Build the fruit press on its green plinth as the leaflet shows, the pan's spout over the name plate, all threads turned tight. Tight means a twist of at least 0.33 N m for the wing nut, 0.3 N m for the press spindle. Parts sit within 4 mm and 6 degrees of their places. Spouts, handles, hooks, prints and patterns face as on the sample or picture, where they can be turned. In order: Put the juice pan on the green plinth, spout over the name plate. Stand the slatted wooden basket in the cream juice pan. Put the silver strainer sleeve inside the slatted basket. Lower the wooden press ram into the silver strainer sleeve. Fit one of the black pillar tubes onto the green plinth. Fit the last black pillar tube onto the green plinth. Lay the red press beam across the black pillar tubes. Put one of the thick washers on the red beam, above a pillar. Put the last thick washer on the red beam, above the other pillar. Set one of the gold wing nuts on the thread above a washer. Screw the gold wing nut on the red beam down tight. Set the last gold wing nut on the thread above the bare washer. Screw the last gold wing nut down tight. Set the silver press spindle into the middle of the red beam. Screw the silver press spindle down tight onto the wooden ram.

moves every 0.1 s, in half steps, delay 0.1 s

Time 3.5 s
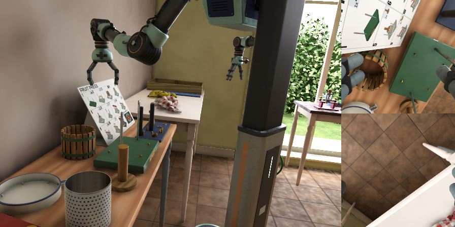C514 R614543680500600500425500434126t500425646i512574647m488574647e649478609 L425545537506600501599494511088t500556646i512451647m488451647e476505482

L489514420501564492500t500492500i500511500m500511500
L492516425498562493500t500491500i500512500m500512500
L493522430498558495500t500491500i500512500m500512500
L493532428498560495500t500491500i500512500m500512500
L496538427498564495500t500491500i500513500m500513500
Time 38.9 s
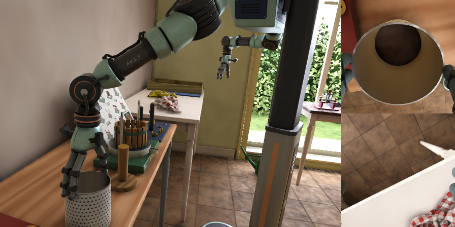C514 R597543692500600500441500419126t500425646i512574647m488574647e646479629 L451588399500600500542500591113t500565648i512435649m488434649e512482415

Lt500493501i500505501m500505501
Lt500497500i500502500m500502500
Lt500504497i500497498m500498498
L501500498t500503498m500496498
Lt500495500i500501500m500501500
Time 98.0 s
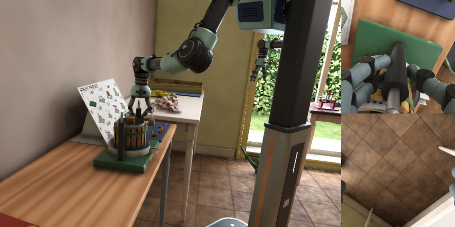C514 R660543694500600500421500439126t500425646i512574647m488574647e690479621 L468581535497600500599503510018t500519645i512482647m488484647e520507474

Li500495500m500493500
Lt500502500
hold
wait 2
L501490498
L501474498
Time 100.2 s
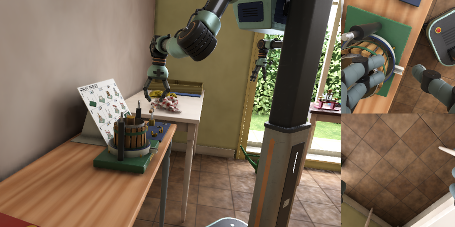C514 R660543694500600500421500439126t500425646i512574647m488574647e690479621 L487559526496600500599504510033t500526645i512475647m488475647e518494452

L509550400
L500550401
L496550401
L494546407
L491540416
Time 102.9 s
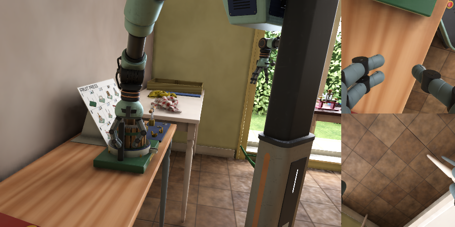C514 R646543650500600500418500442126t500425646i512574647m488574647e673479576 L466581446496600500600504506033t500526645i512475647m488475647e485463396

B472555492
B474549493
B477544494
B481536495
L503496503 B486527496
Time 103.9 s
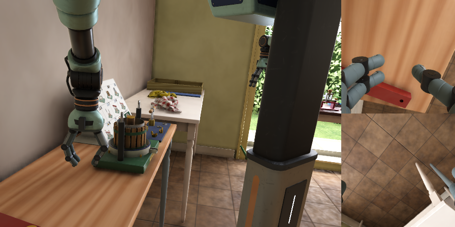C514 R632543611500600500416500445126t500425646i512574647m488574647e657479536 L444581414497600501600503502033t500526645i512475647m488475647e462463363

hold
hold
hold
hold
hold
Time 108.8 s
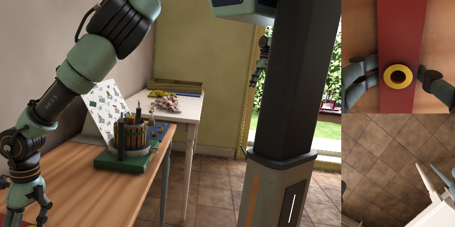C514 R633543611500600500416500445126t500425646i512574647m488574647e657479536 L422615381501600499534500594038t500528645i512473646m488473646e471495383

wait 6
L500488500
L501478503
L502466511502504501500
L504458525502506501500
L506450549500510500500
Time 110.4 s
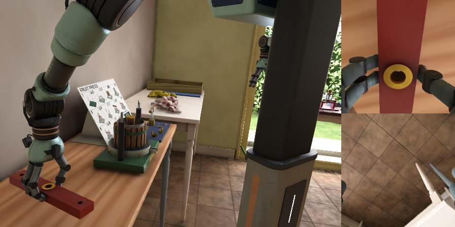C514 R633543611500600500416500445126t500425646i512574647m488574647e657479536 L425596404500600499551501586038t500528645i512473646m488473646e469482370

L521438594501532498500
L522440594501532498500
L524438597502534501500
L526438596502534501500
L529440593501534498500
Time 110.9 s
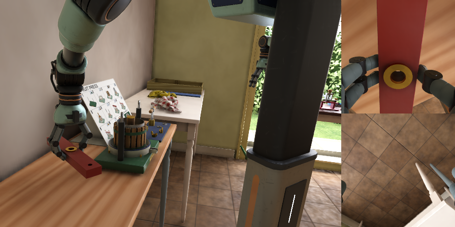C514 R633543611500600500416500445126t500425646i512574647m488574647e657479536 L430581430499600500575501567038t500528645i512473646m488473647e465479371

L529440593501534498500
L530440591500534500500
L533438594500536500500
L536440593500536500500
L535442588500534500500
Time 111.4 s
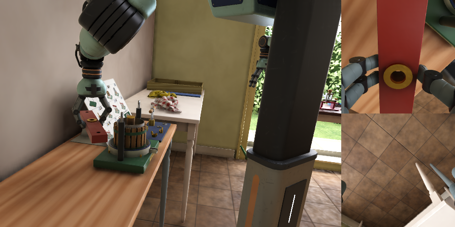C514 R633543612500600500416500445126t500425646i512574647m488574647e657479536 L438565455500600499592500539038t500528645i512473646m488473646e469492381

L535446584502532501500
L533454575501528498500
L538464579501528498500
L542474586500530500500
L546478592500532500500
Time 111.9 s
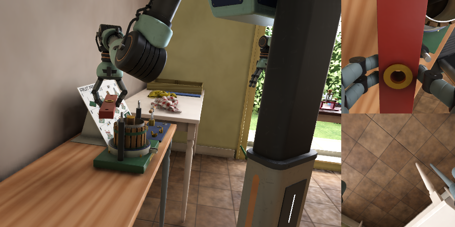C514 R633543612500600500416500445126t500425646i512574647m488574647e657479536 L448554478500600500599500511038t500528645i512473646m488473646e480509405

L548478593500530500500
L545480583500526500500
L541484571502520501500
L532500553502516501500
L525514538500512500500
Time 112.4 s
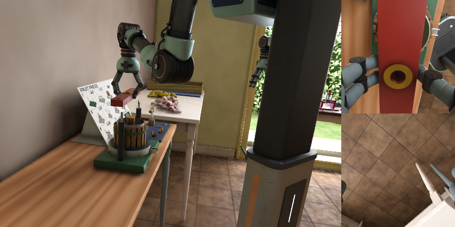C514 R633543612500600500416500445126t500425646i512574647m488574647e657479536 L460550501500600500599500487038t500528645i512473646m488473646e500515435

L515524524500506500500
L507524515502502501500
L504514506
L503502499
hold
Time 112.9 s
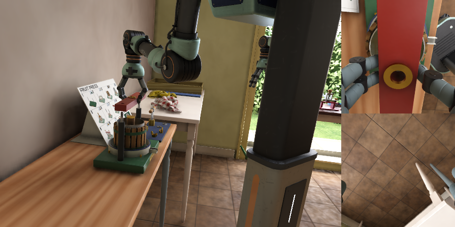C514 R633543612500600500416500445126t500425646i512574647m488574647e657479536 L463556506500600499599500483038t500528645i512473646m488473646e506515442

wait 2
L499496497
hold
L494498498
L494502498
L497506497
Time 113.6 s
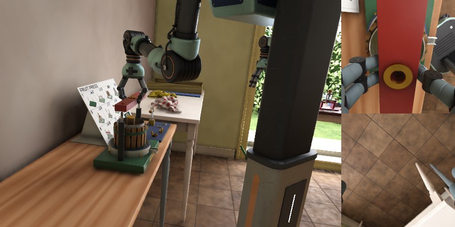C514 R633543612500600500416500445126t500425646i512574647m488574647e657479536 L463556506500600500599500483038t500528645i512473646m488473646e506515442

L499506496
L501506496
L501506498
L501506498
L499506497
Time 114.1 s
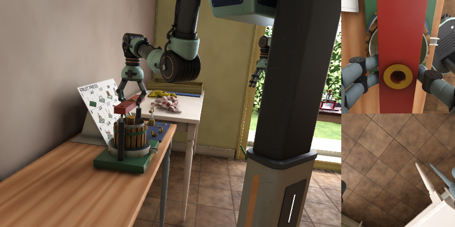C514 R633543612500600500416500445126t500425646i512574647m488574647e657479536 L462559506500600500599500483038t500528645i512473646m488473646e506515441

L499508496
L501508496
L501506496
L501506498
L499506497
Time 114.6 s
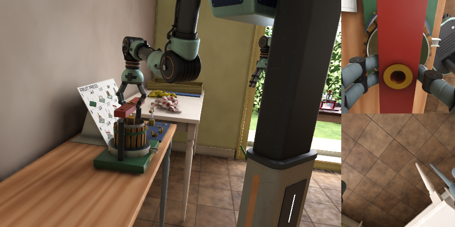C514 R633543612500600500416500445126t500425646i512574647m488574647e657479536 L462562506500600500599500483038t500528645i512473646m488473646e506515440

L499506497
L499506497
L499506497
L499506496
L499508496
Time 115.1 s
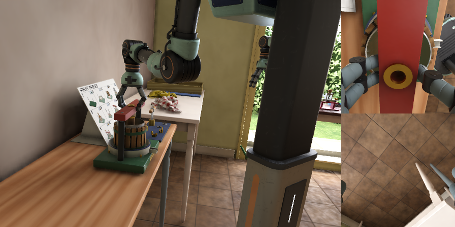C514 R633543612500600500416500445126t500425646i512574647m488574647e657479536 L462565507500600500599500483038t500528645i512473646m488473646e506515440

L501508498
L501506498
L501506498
L499504496
L499502496
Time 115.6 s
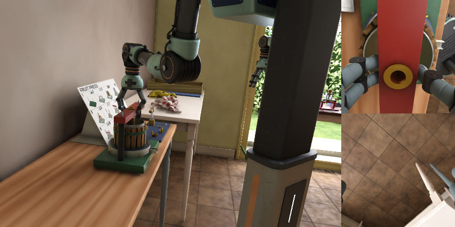C514 R633543612500600500416500445126t500425646i512574647m488574647e657479536 L462568507500600500599500483038t500528645i512473646m488473646e506515440

hold
hold
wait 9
L499496497
hold
hold
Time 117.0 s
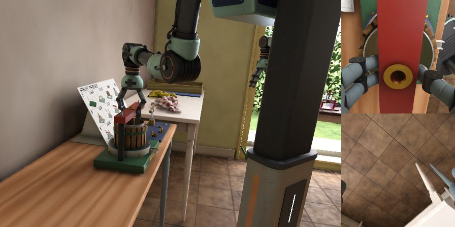C514 R633543612500600500416500445126t500425646i512574647m488574647e657479536 L462567506500600500599500483038t500528645i512473646m488473646e506515440

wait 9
L499498497t500479493i500517496m500518495
Lt500492498i500507499m500507499
Lt500501500i500499500m500499500
Lt500502500i500498500m500498500
Lt500503500i500497500m500497500
Lt500503500i500496500m500496500
Lt500507500i500493500m500493500
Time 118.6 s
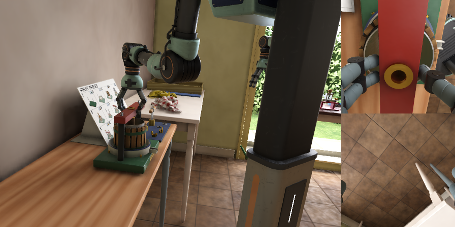C514 R633543612500600500416500445126t500425646i512574647m488574647e657479536 L462567507500600500599500483044t500531645i512470647m488470647e505515440

Lt500506500
hold
hold
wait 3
L501492496
L501480496
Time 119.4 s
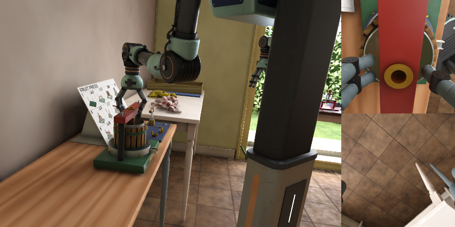C514 R633543612500600500416500445126t500425646i512574647m488574647e657479536 L462567507500600500599500483056t500538645i512464647m488464647e505515440

L499464496
L499448497
L501442498
L501442498
L499454497
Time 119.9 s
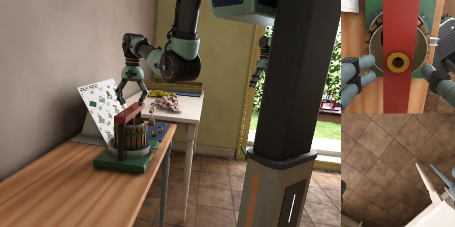C514 R633543612500600500416500445126t500425646i512574647m488574647e657479536 L462557506500600500599500483056t500538645i512464647m488464647e506515441

L499466497
L499480497
hold
L499498496
hold
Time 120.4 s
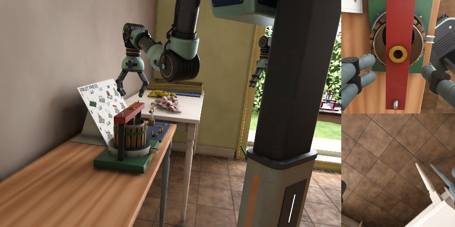C514 R633543612500600500416500445126t500425646i512574647m488574647e657479536 L462549506500600500599500483056t500538645i512464647m488464647e505514443

hold
hold
hold
L498500495
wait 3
B500500501
B500498505
B499495512
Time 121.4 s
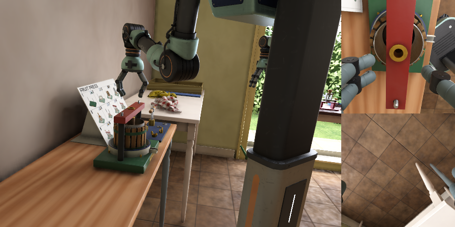C514 R633543612500600500416500445126t500425646i512574647m488574647e657479536 L462550506500600500599500483056t500538645i512464647m488464647e505514443

B498492519
B498490526
B497487533
B497485539
B497482544
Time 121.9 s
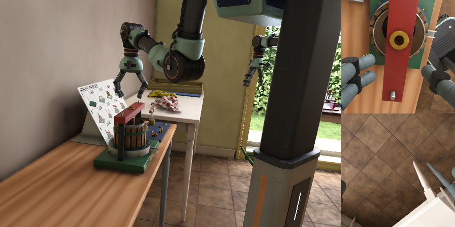C514 R623543618500600500421500439126t500425646i512574647m488574647e653479544 L462550499500600500600500491056t500538645i512464647m488464647e509514440

B497480549
B496478556
B496477561
B496474566
B495473568
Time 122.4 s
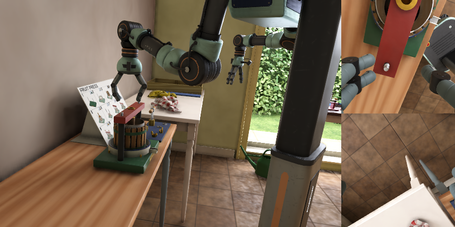C514 R598543631500600500434500425126t500425646i512574647m488574647e642479564 L462550482500600500599500511056t500538645i512464647m488464647e521514433

B495471574
B495471575
B496469579
B495468582
B495467584
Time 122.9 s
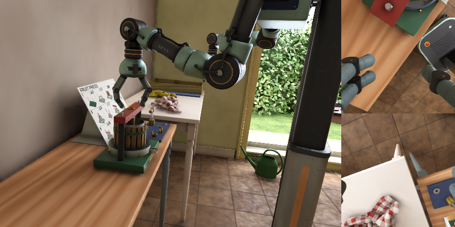C514 R559543639500600500457500410126t500425646i512574647m488574647e619479587 L469550460500600500593500537056t500538645i512464647m488464647e539514428

B495466585
B495466585
B495467584
B495467584
B495466585
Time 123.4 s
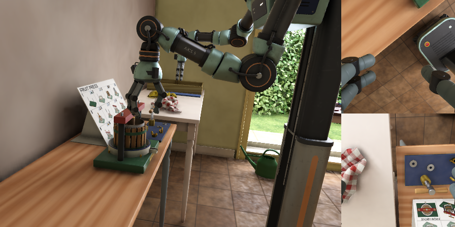C514 R514543636500600500488500401126t500425646i512574647m488574647e587479605 L485550437500600500576500564056t500538645i512464647m488464647e560514429

B495468582
B496469580
B496469579
B495470575
B495472570
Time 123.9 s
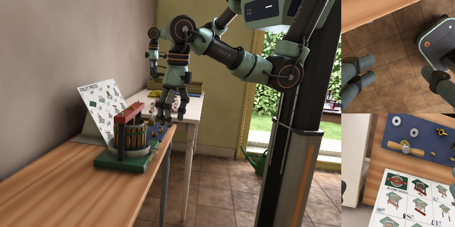C514 R472543619500600500519500402126t500425646i512574647m488574647e551479612 L505550421500600500553500585056t500538645i512464647m488464647e580514436

B496474567
B496476563
B496478558
B496479552
B497482546
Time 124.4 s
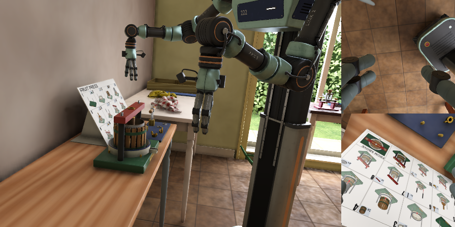C514 R445543597500600500542500409126t500425646i512574647m488574647e523479610 L525550413500600500531500595056t500538645i512464647m488464647e593514446

B497484540
B497487534
B498489528
B499492521
B499494514
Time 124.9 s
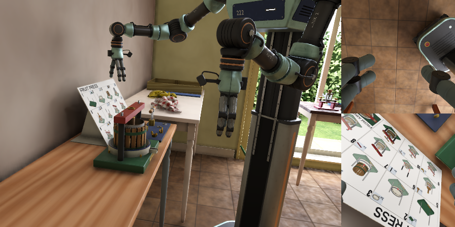C514 R431543581500600500555500416126t500425646i512574647m488574647e507479605 L537550410500600500517500599056t500538645i512464647m488464647e600514453

B499497508
hold
hold
hold
hold
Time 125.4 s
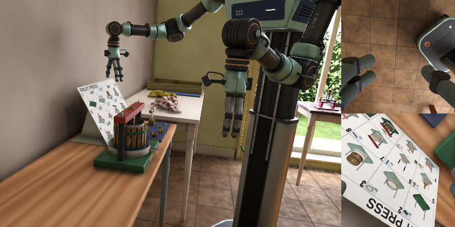C514 R429543578500600500557500418126t500425646i512574647m488574647e504479604 L539550410500600500514500599056t500538645i512464647m488464647e601514454

hold
R515506494500502500500t500504500i500496500m500496500
R532516488500506500500t500512500i500488500m500488500
R550528479500510500500
R564536475500512500500t500510499i500489499m500489499
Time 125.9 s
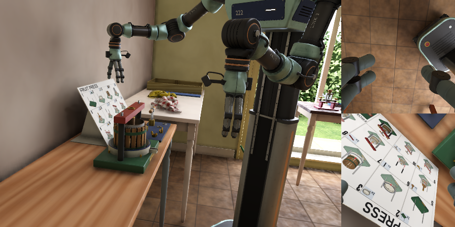C514 R431545576501600500555500417122t500430646i512569647m488569647e505479605 L539550410500600500514500599056t500538645i512464647m488464647e601514454

R579546472500516500500t500507499i500490499m500490499
R589552476500522500500t500506500i500489500m500489500
R593554483499526502500t500506500i500488500m500488500
R592554490497526501500t500506500i500487498m500487498
R594554503498526499500t500507500i500488494m500488494
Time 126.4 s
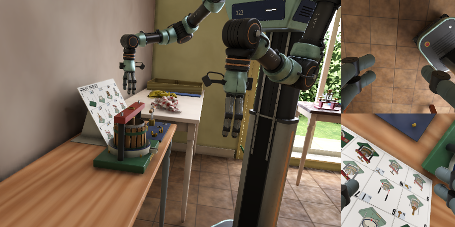C514 R452558570500600501540501408092t500443646i512551647m488551647e516480613 L539550410500600500514500599056t500538645i512464647m488464647e601514454

R592554517500528500500t500508500i500487488m500487488
R586554532500528500500t500509499i500488486m500488486
R581554543498528499500t500509496i500490490m500490490
R573554559500528500500t500509492i500497495m500497495
R561554568500526500500t500510488i500498498m500498498
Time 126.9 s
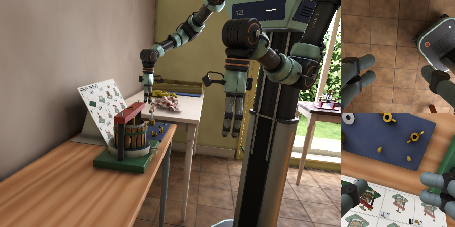C514 R475574576500600500515500401059t500455644i512531632m488531632e527475621 L539550410500600500514500599056t500538645i512464647m488464647e601514454

R550552570500524500500t500512487
R540552567500522500500t500512496i500495498m500495498
R533562569501520498500t500498503i500499500m500499500
R530568567500518500500t500498500
R523568563500514500500t500499496
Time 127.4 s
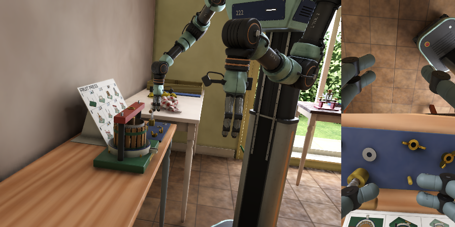C514 R487589594500600500493500400041t500469633i512527630m488527630e536475624 L539550410500600500514500599056t500538645i512464647m488464647e601514454

R518560557500512500500t500503495
R513550541t500505498i500496499m500496499
R509538524502504501500t500511497i500490497m500490497
R505520510t500503499i500499500m500499500
Rt500498500i500504501m500504501
